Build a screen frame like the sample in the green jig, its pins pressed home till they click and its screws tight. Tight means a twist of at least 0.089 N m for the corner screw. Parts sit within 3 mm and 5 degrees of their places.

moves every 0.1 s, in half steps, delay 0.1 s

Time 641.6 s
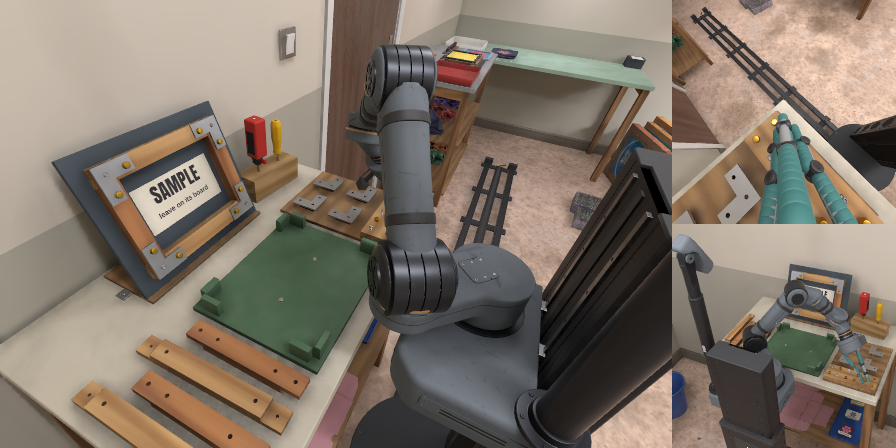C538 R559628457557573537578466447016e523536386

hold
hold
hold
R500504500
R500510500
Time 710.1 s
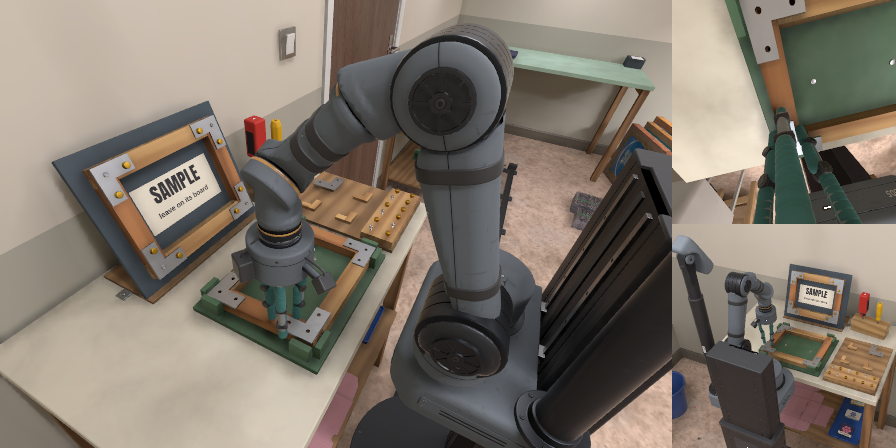C538 R481631349500600500495500600036e523521328

R499524498
hold
hold
R499516498
R498512496
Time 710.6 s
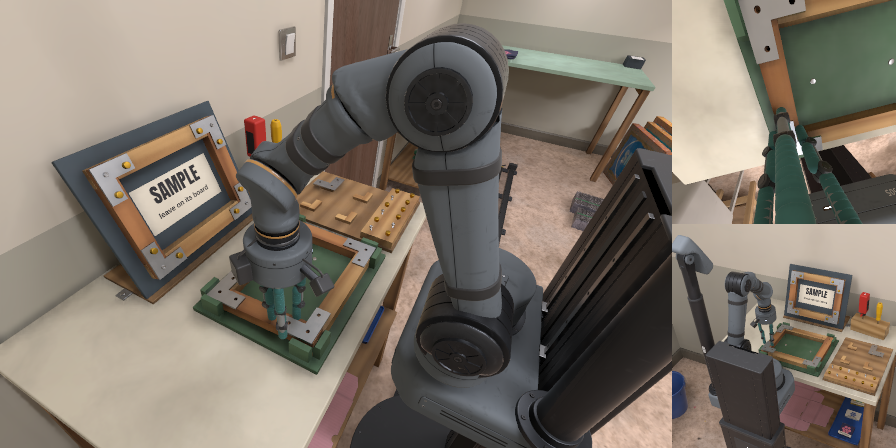C538 R481631349501600501495499600036e521521328

R498510494
hold
R496510491
hold
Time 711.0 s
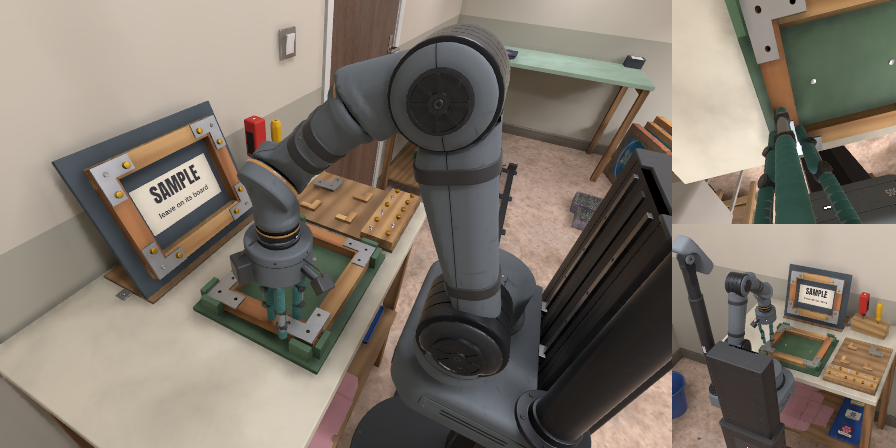C538 R481631348501600501495499600036e522521328

hold
R499502498
R501492502
R502486504
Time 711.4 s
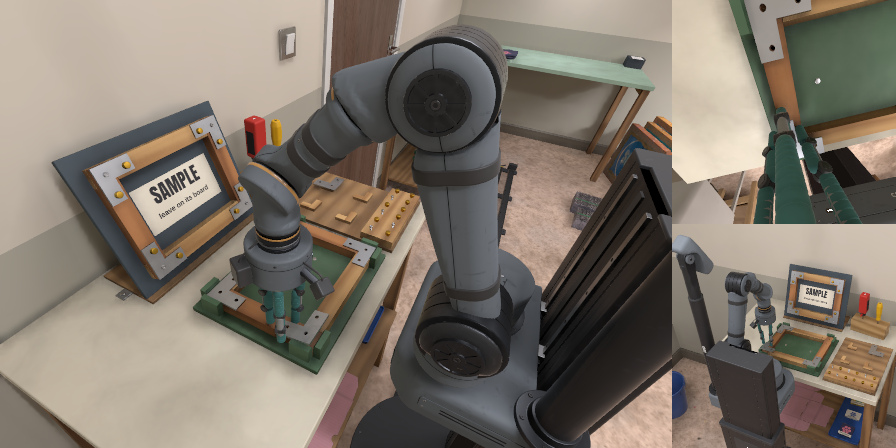C538 R480632347500600500495500600036e522521328

R503488507
R504494509
hold
hold
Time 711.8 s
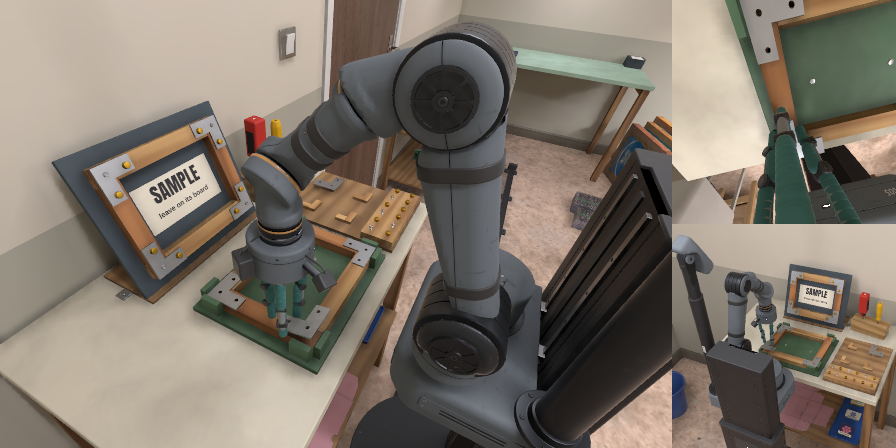C538 R481630349500600500495500600036e523520328

hold
R502500499506500510500
R504498500513500521500
R508496499514500522500
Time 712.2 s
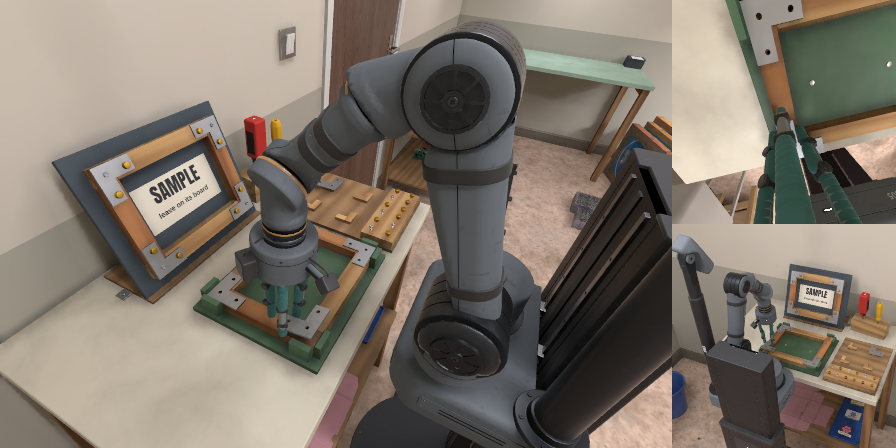C538 R481630349494600503495497600036e525520327

R506498498512500519500
R502500499507500512500
hold
hold
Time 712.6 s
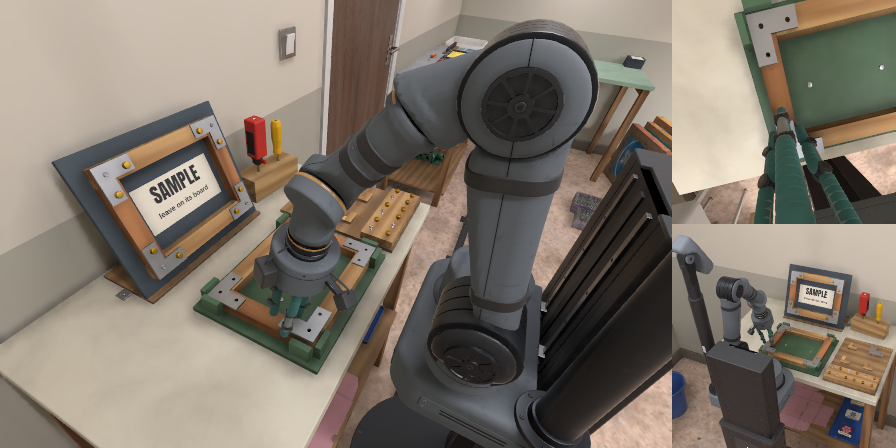C538 R482630349482598511496489599036e535518322

hold
hold
hold
R498510501
R498518501
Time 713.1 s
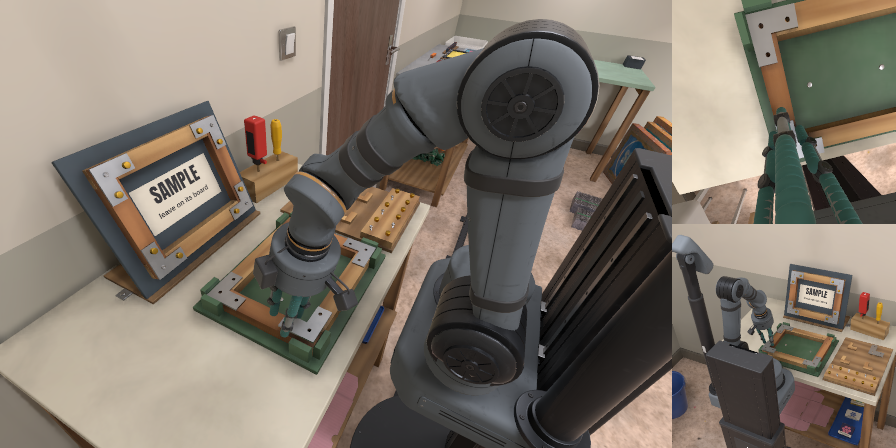C538 R482630349482598510496489599036e535518322

R499516498
R501508497
hold
hold
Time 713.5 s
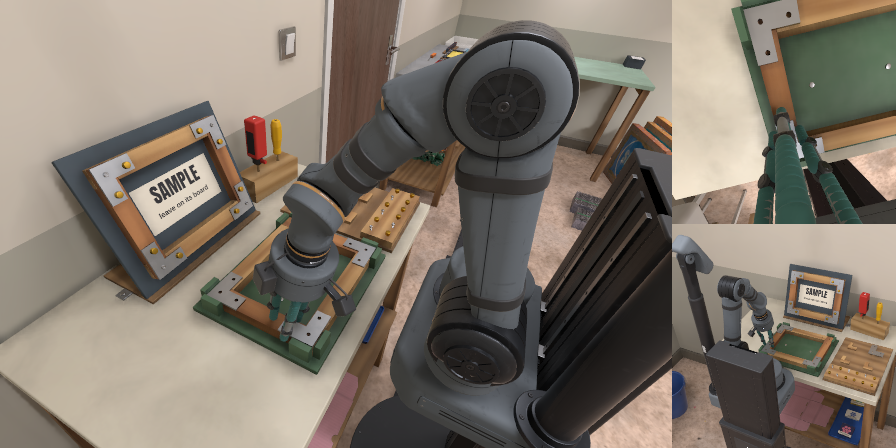C538 R482633349482598511496489599036e533519323

hold
R500500500500500500510
R500500500500500500508
hold
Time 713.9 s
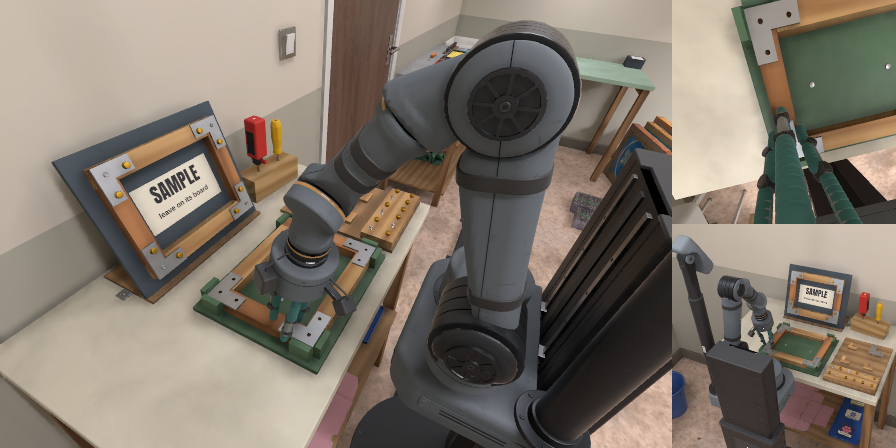C538 R482633349482598511496489599039e533519323

hold
R500492500
R501474502
R502464525
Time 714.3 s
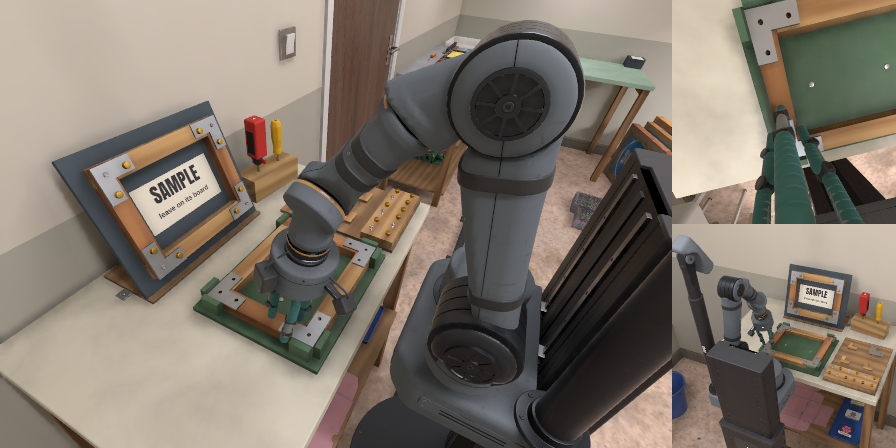C538 R482631348482598510496489599044e533519322

R504468561
R506480591498500496500
R505492604
R505498606498500496500
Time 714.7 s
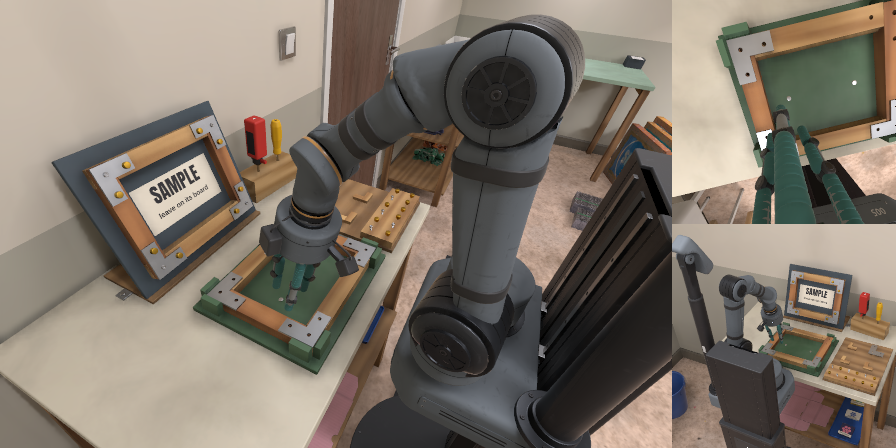C538 R483625363483598510496489599044e534518325

R508500607498500494500
R509500609498500494500
R509502609498500496500
R508502607498500496500e469518576
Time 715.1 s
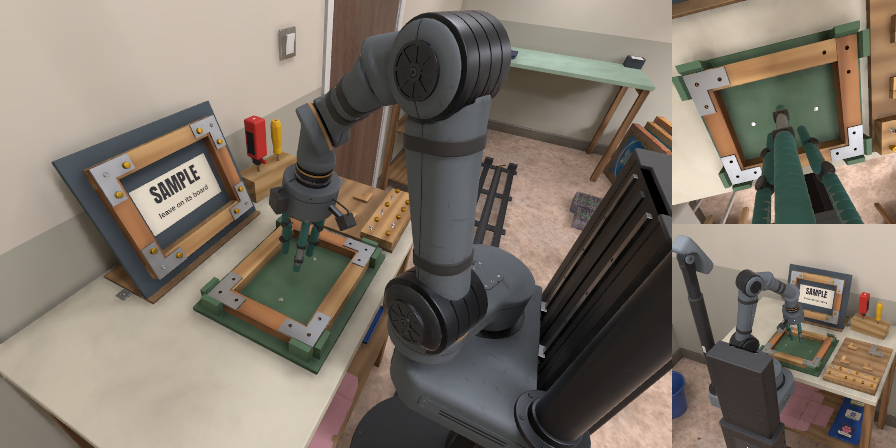C538 R485625388486599507495492600044e524519340

R508500607498500496500e470522580
R506500608500500496500e472522583
R506500608500500496500e475522584
R508500607498500496500e479526589
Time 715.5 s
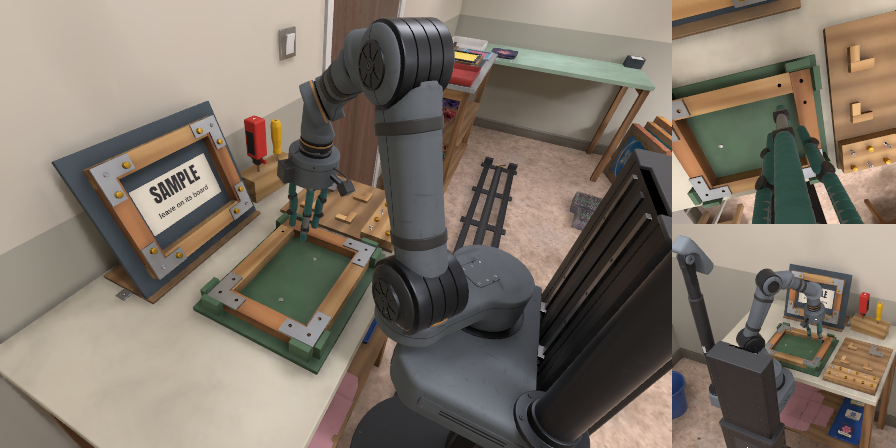C538 R486625412490599505495494600044e518524359

R508502607498500496500
R506502608500500496500
R506500608500500496500
R508500607498500496500
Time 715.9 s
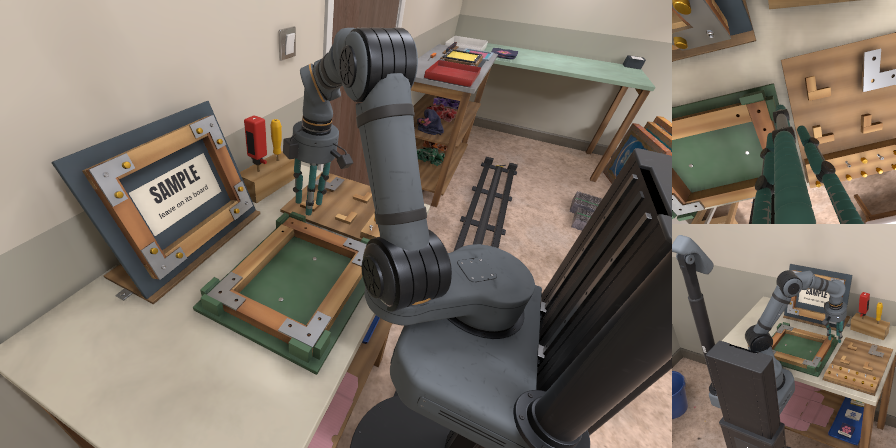C538 R488625436494600503495497600044e513530379

R509500609498500496500
R507502610499500498500
R507502610499500498500
R508504607499500498500
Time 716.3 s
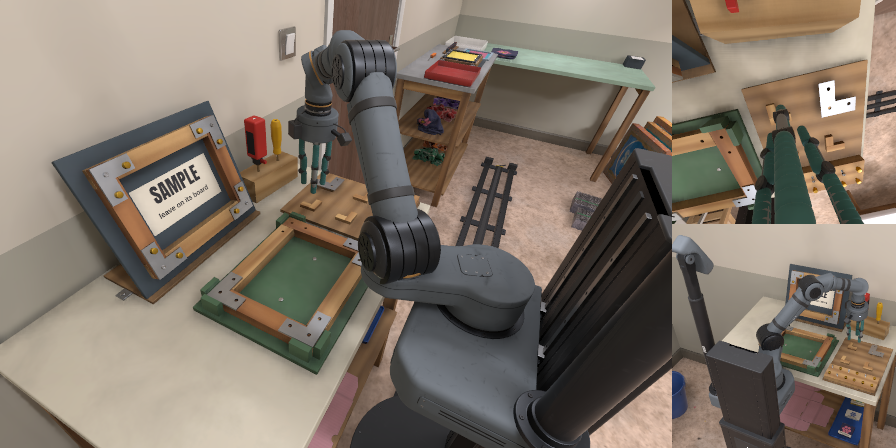C538 R490625460498600501494499600044e511538402

R506512602501500497500
R504520583
R503530553
R500528526501500502500
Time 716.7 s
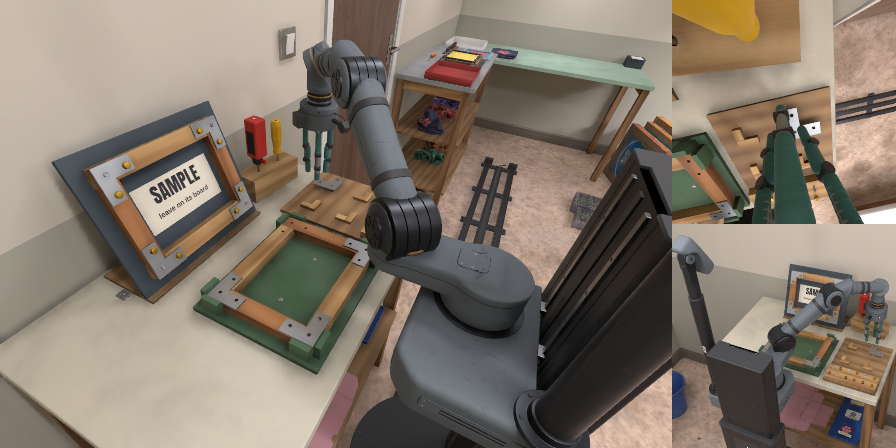C538 R491629480500600500495500600044e511549423

R498520510
R499512503
hold
R499500498502500499500
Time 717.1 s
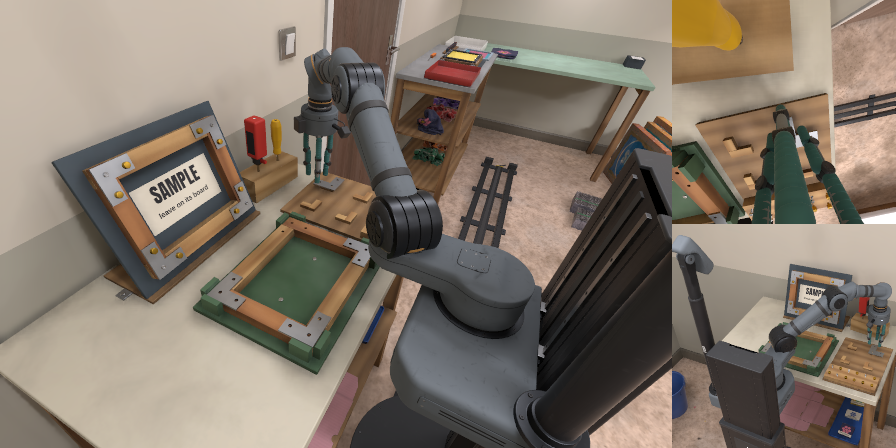C538 R491633482500600500495500600044e511553427

hold
hold
hold
R501512502e497512499
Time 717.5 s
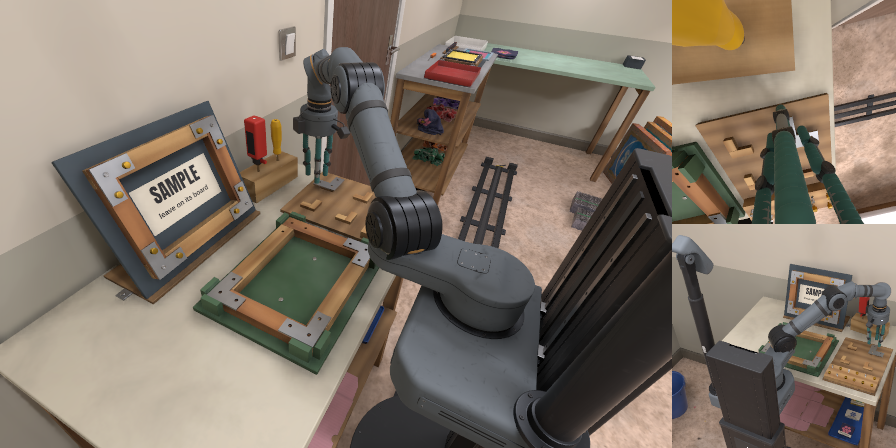C538 R491633482500600500495500600044e511552426

R500522500
R499522498
R500514500500500500486
R500508500
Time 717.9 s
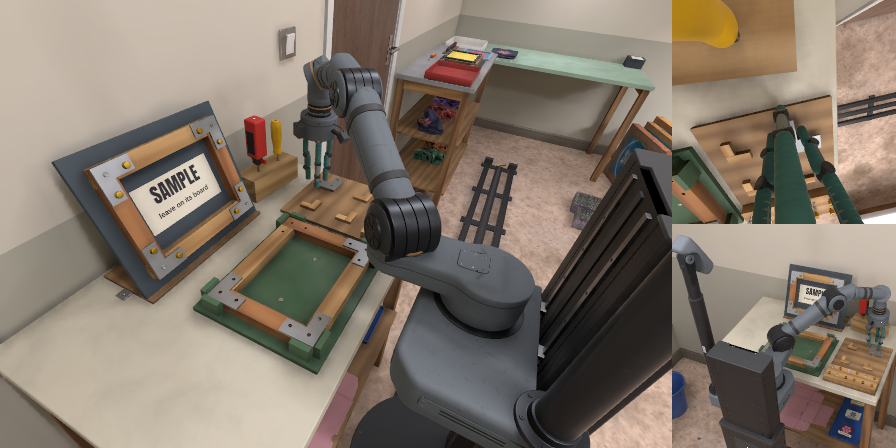C538 R491636482500600500495500600044e510555426

R500506500
hold
hold
hold
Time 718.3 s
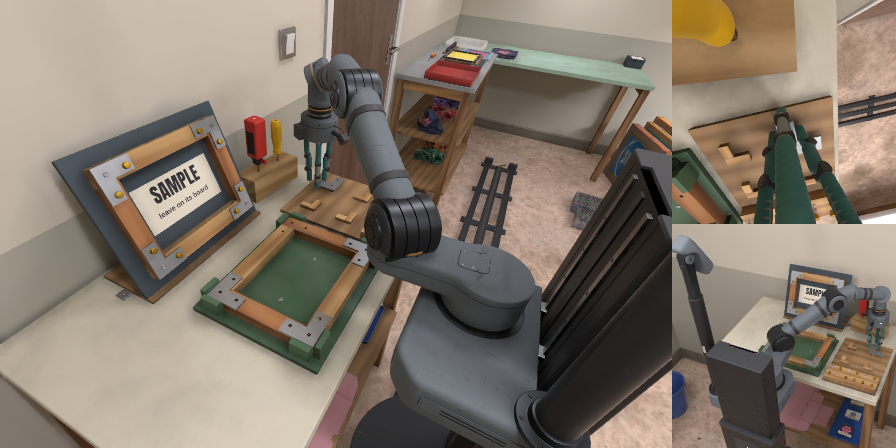C538 R491637482500600500495500600036e510555427

R500502500500500500493
R500502500500500500504
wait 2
R499482498
R498462496500504500500
R499448481500520500500
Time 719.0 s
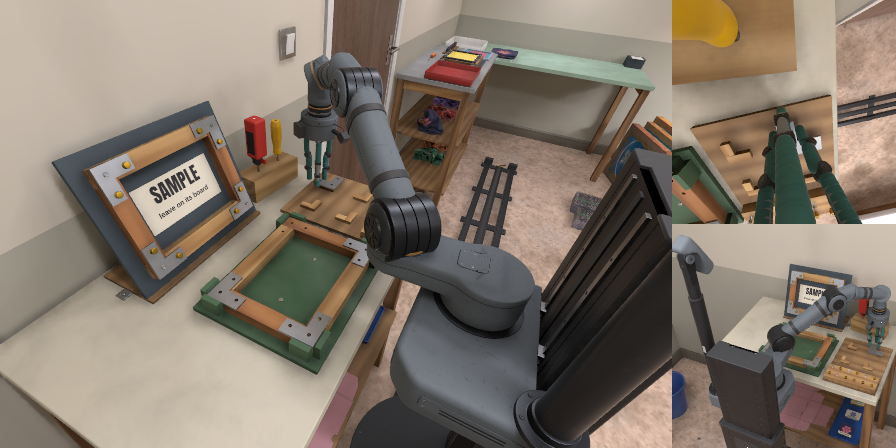C538 R491635482500600500495500600036e511554426

R500450463500538500500
R498464453500552500500
R496480450499562498500
R500490452497566499500
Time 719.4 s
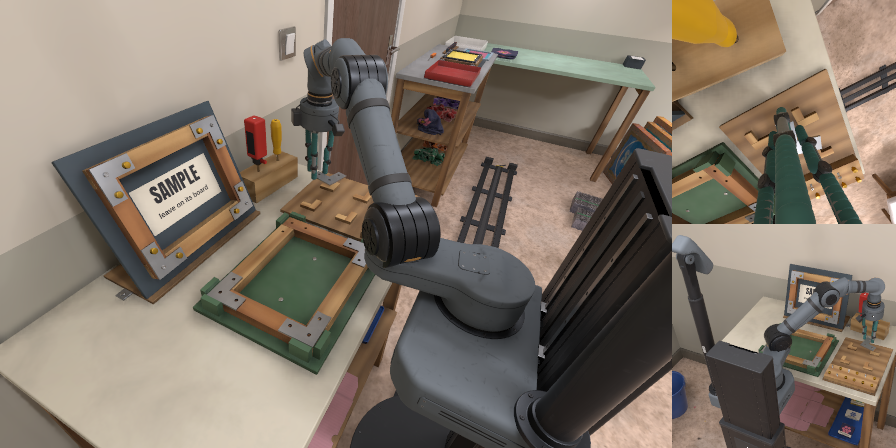C538 R491626473499600501527499596036e511547419

R500494454497566499500e496492458
R499496455497566499500e496494458
R497498458499564498500e496494458
R498498460499566498500
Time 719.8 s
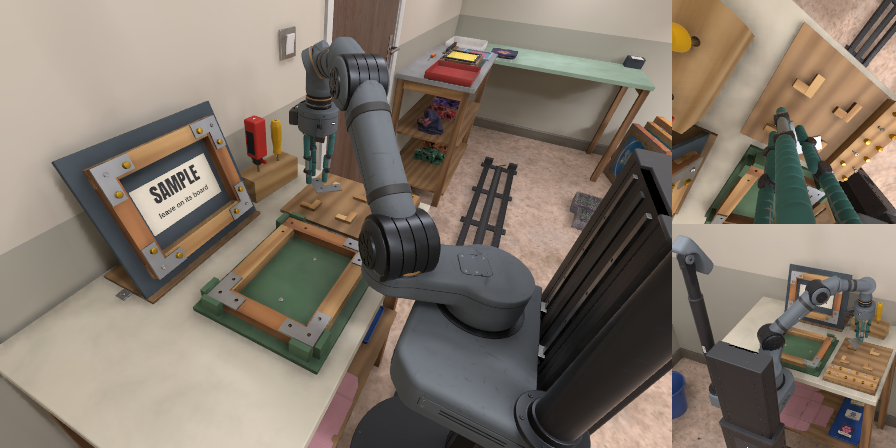C538 R491624463499600500571500571036e510545409

R498500460498566501500
R498500460498566501500
R498498460499566498500
R499498461499566498500
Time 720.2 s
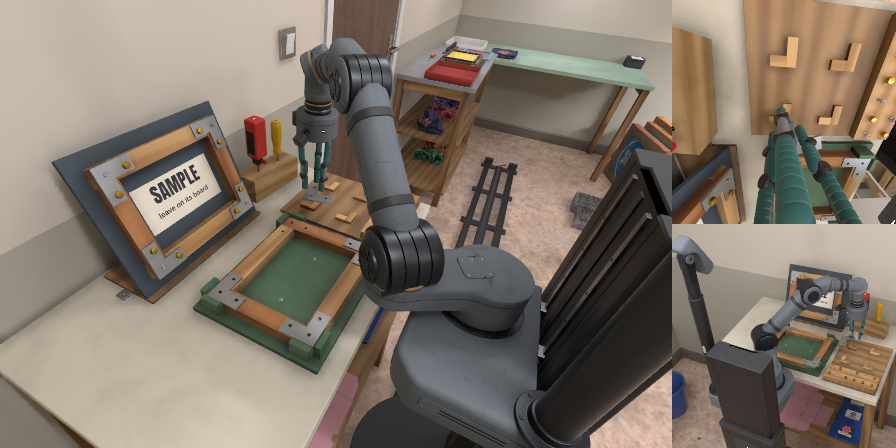C538 R490624455499600500596501527036e510543400

R498500460497566499500
R499500461498564501500
R499500461500566500500e503498462
R498498460499568498500
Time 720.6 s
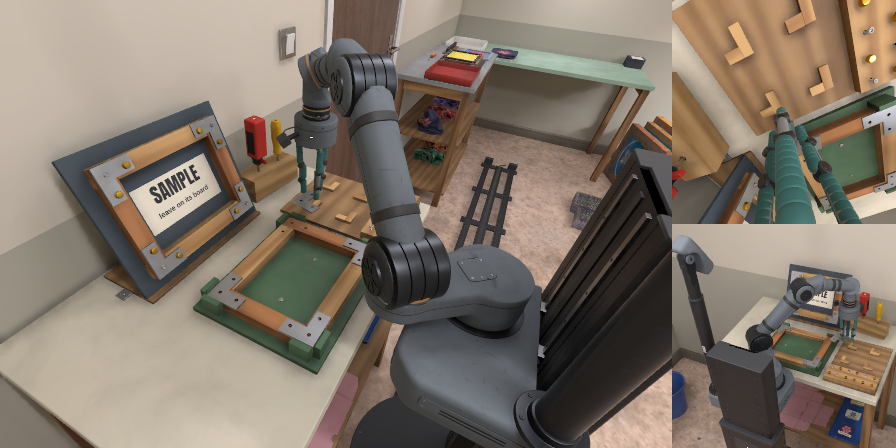C538 R490624446499600500597501477036e510541392

R497498458499566498500
R498500460497566499500
R499500457498566501500
R499500455500566500500
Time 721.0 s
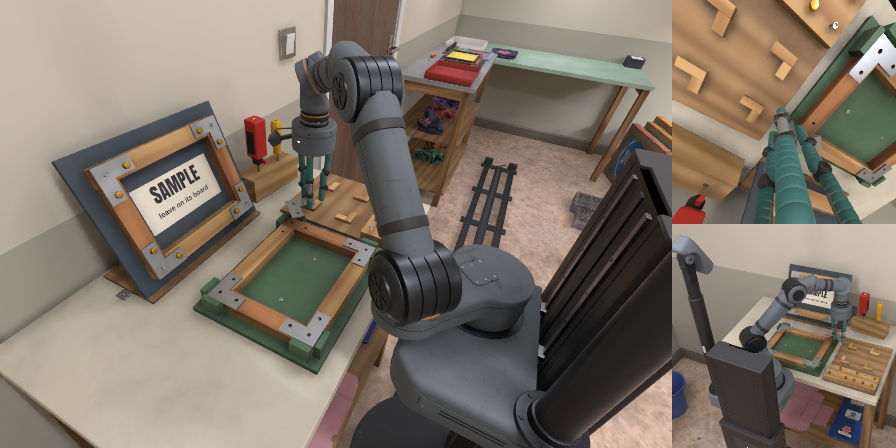C538 R489624437500600500574500432036e511540384

R498500453499566498500
R497502451497566499500
R499506451498564501500
R499514457500554500500e511498463
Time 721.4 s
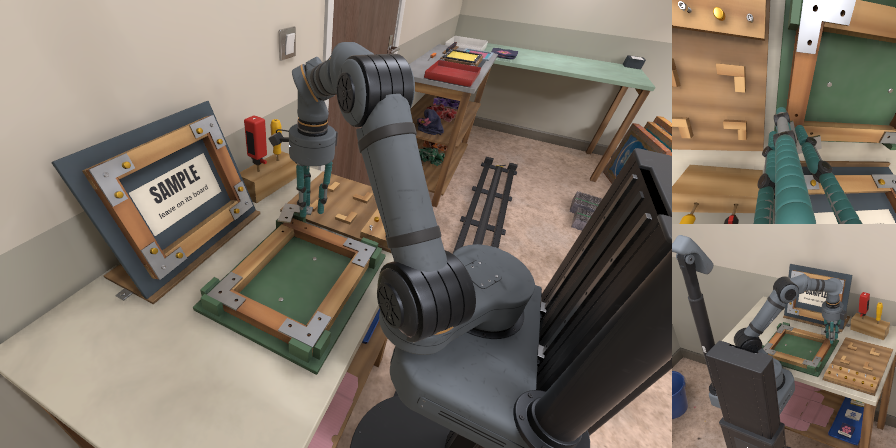C538 R489625426500600500531500405036e513537375

R498518464500542500500e508506473
R498518479499524498500
R500514496
R500510500498500501500
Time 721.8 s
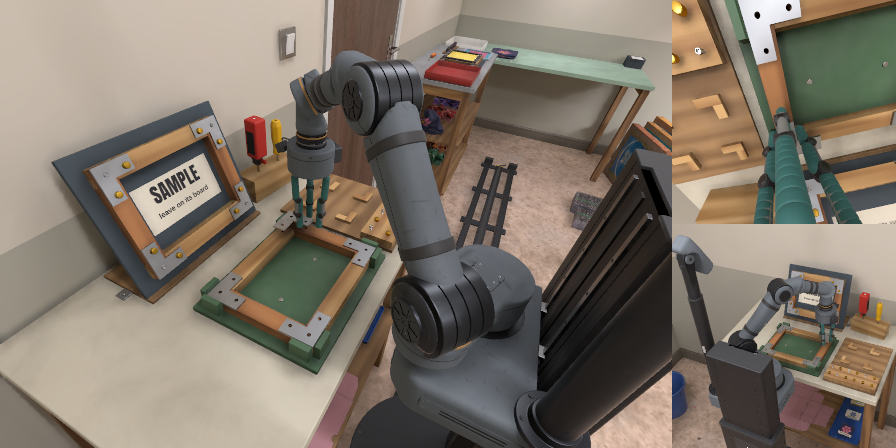C538 R489629420500600500505500400036e514538369

hold
R500500500501500502500
hold
hold
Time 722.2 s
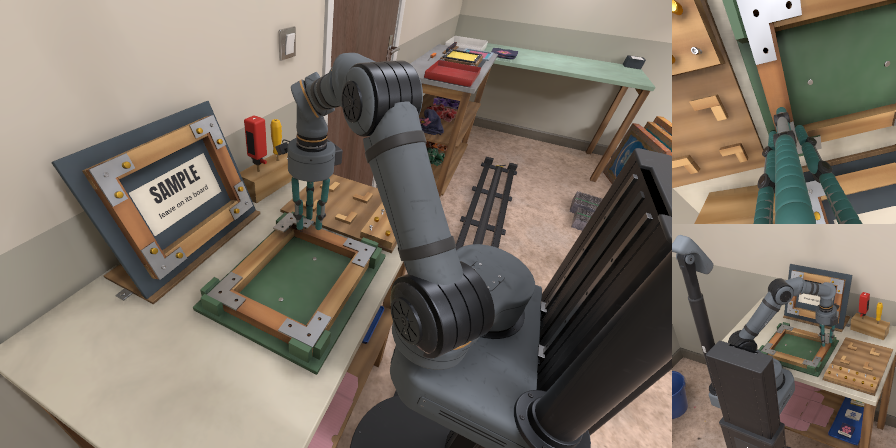C538 R489630420499600500506500400036e514538370

R501504502
R502510504
R502512504
R501512502
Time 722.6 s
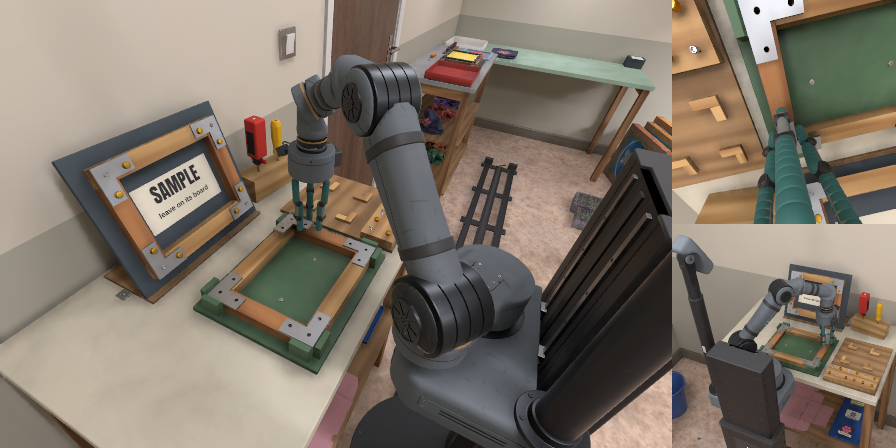C538 R489631420499600500506500400036e514539370

R498508501
R498504501
R498502501
hold
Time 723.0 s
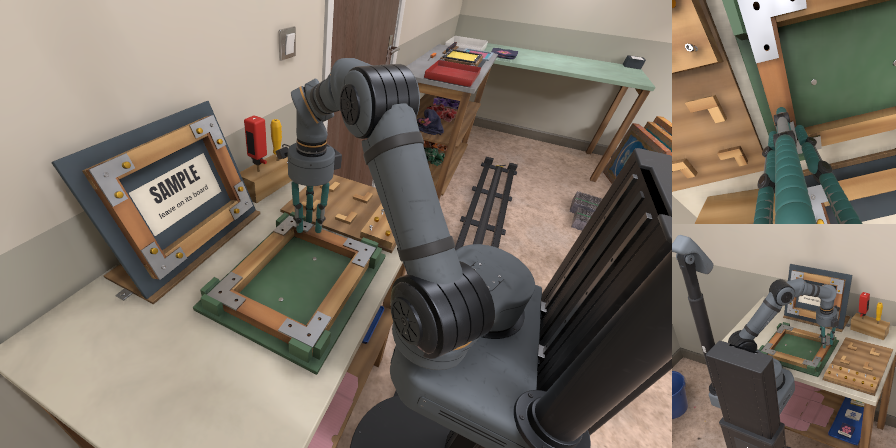C538 R489633421499600500506500400036e514539371

hold
R500500500500500500510
R500500500500500500508
hold
hold
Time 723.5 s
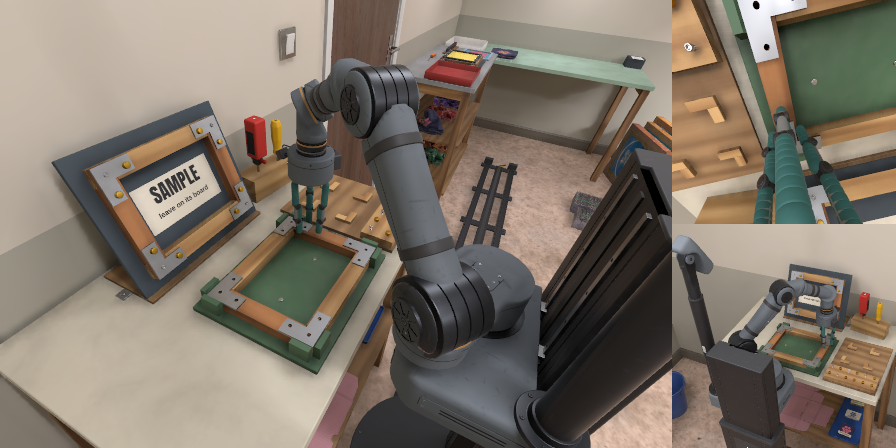C538 R489633421499600500506500400041e514540371

R500496500
R504482500
R513466501500500500476
R543464499
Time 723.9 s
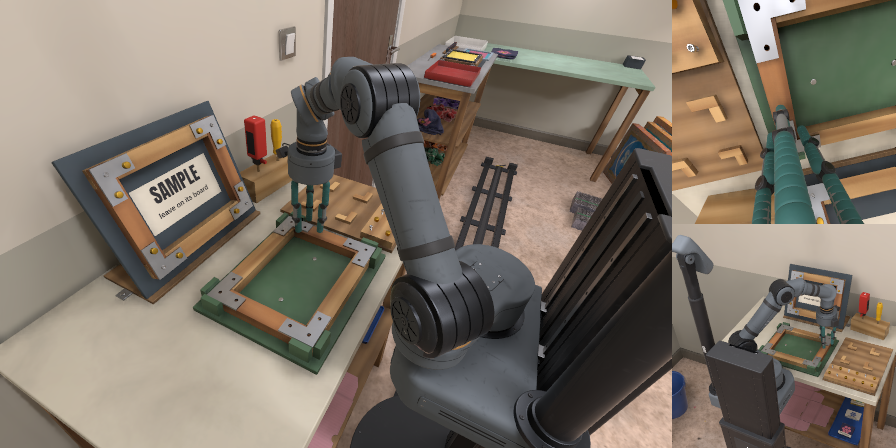C538 R489631421499600500506500400044e514539371

R577470498
R599482498
R605492497
R605498497
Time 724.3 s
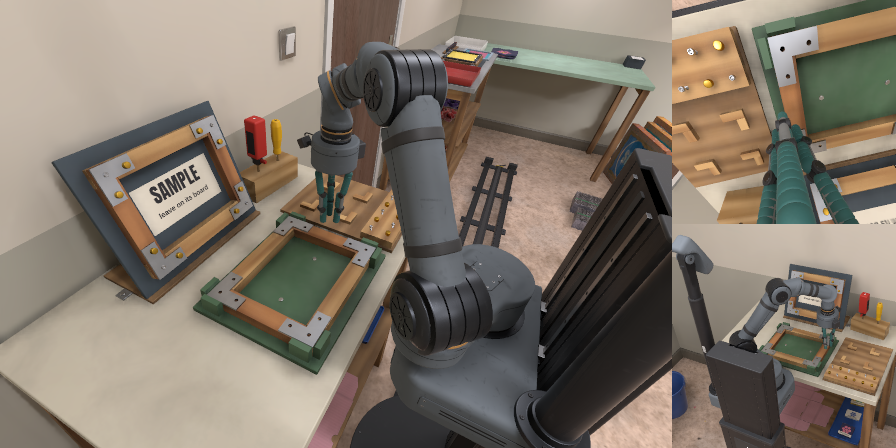C538 R504625420499600500506500400020e522533367

R605500497e538478493
R601502497501500497500e528474499
R592506498e520476507
R571514498e512486514
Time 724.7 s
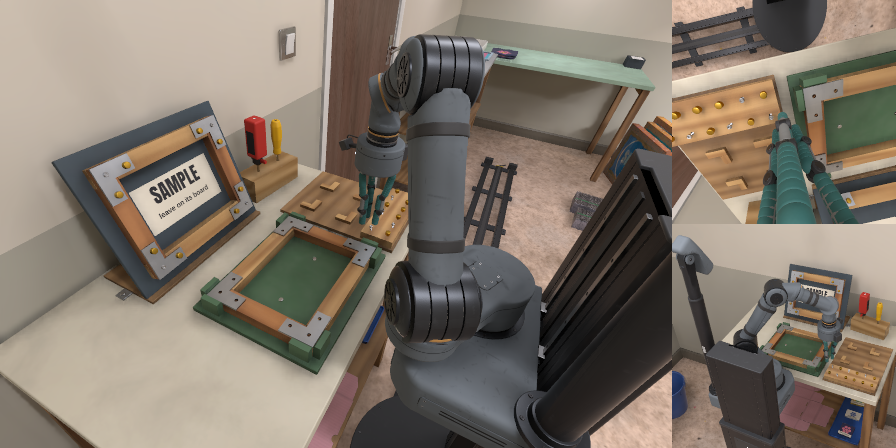C538 R527625420499600501506501400020e531528365

R543520499e507496517
R520518500e502500514
R506514500e498500512
R500508500
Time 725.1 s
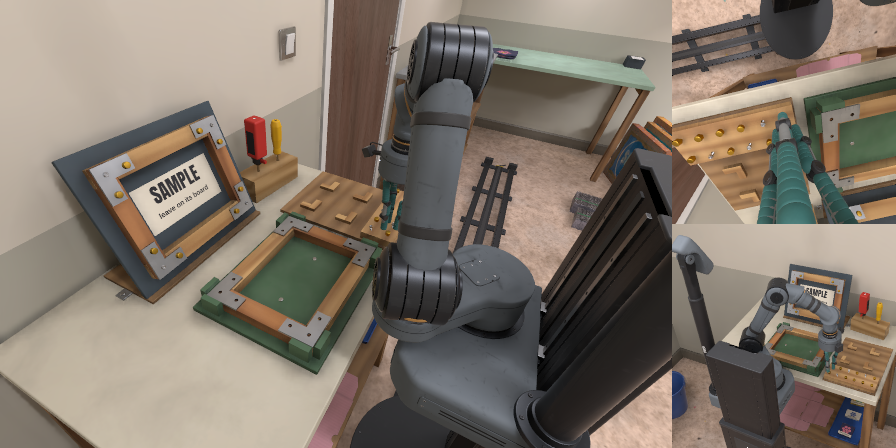C538 R538628420499600501506501400020e533526368

R499504498
R500502500
hold
hold
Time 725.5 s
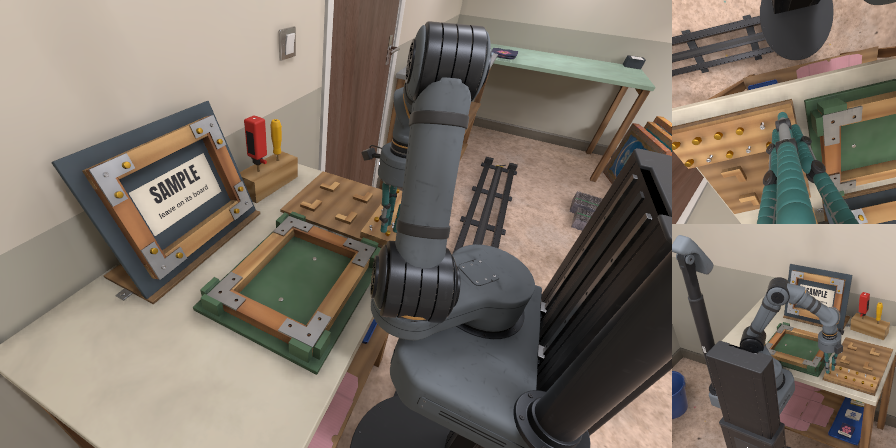C538 R538630420500600501506501400020e533526369

hold
R500510500
R498518501
R498518501
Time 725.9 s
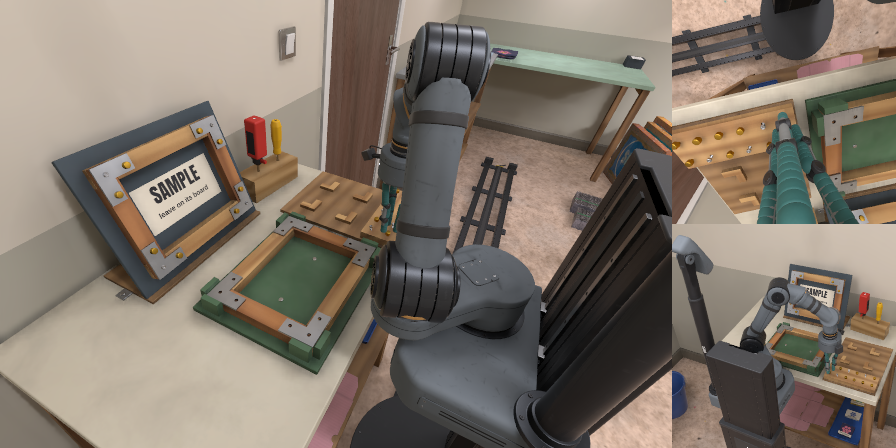C538 R538631420500600501506501400020e533526369

R500514500500500500480
R502510499
R500504500
hold
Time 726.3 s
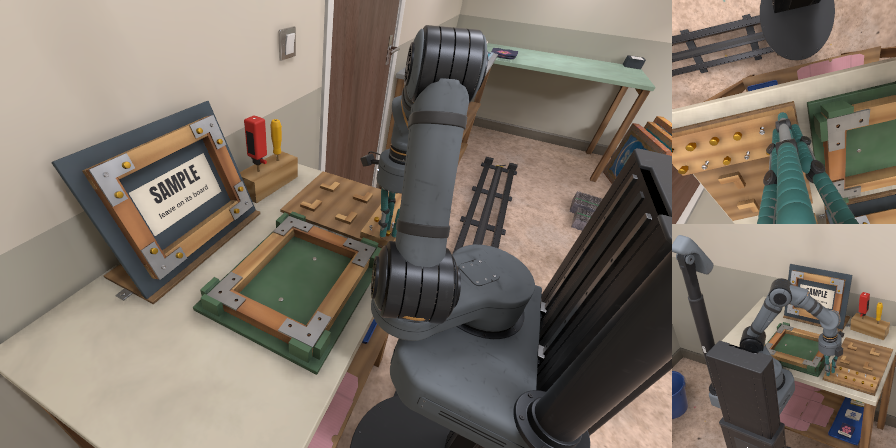C538 R538634420500600501506501400016e533527371

hold
R500500500
hold
hold
